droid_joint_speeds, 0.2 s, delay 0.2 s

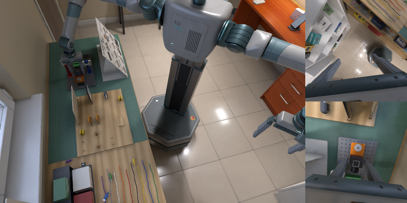R joints 65 91 -105 98 -96 50 -35, 351 -662 855, 0 0 -100, 70 -72 0, 62. L joints 145 84 -129 113 101 -103 29, 433 531 1218, 0 0 -100, 0 -100 0, 128. Torso joints 835. Base. Camera 930 214 1928, -49 -23 -84, -48 87 5

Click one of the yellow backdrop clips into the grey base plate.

[0.08, 0.15, 0.21, 0.41, -0.13, 0.32, 0.27, 0.51, 0.00, 0.00, 0.00, 0.00, 0.00, 0.00, 0.00, 0.00, 0.000, 0.000, 0.000, 0.00]
